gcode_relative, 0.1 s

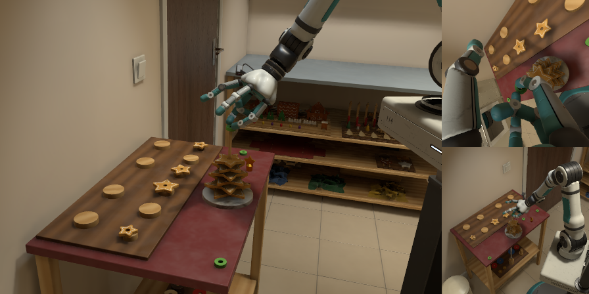R 502 -209 220, 64 16 -76, -73 42 -53, 70, tips 0 -93 146, 14 -6 147, -12 -17 93, -8 13 147, -86 -28 147. Base. Camera 684 790 566, -14 -91 -38, -99 14 4

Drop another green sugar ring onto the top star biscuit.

G91 G1 X-0.1 Y-1.0 Z-5.6 A0.0 B0.0 C0.0 S55.1
